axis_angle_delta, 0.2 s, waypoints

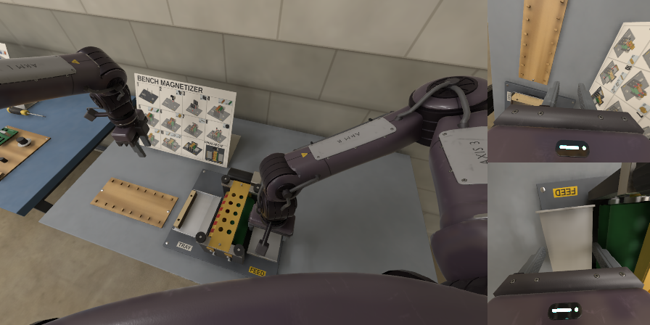R 303 -104 899, 0 -1 -100, 41 91 -1, 93. L 589 268 1002, 0 0 -100, 98 -19 0, 36. Base. Camera 130 -8 1508, 58 -7 -81, -12 -99 0

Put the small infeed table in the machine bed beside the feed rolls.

right position: 0.0 0.1 3.0; gripper: 7.0
left position: 0.0 0.0 0.0; rotation: 0.98 -0.18 0.00 0.1
base: 0.0 0.0 0.0
